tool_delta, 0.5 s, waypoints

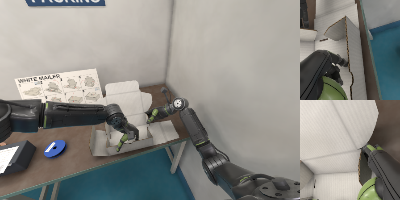R -36 500 425, -81 37 -46, -18 59 79, 96, tips 15 -36 106, 23 131 106, 4 130 108, -15 134 103, -31 126 82. L -112 541 305, -29 92 -25, -70 -38 -61, 67, tips 19 9 123, 15 -103 124, 6 -43 74, -10 -40 66, -21 -39 59. Base. Head -18 40. Camera 1428, 0 64 77, 100 0 0

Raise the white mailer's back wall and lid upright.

R470476515483501463500t500500500i500496503m500500500r502497502l500500500 L497505519491500501485t492498500i501512503m500500500r500500500l500499499 B500500500
